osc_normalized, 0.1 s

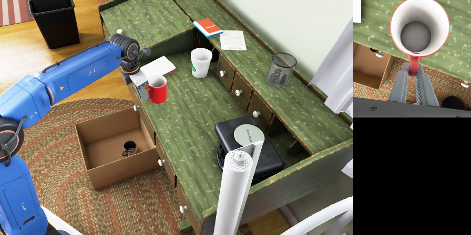R 907 -140 888, 19 -9 -98, -41 -91 0, 15. Camera 236 -695 1732, 57 33 -75, 52 -86 2

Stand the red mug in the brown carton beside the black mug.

[-0.101, 0.112, 0.004, -0.003, 0.002, 0.058, 1.00]
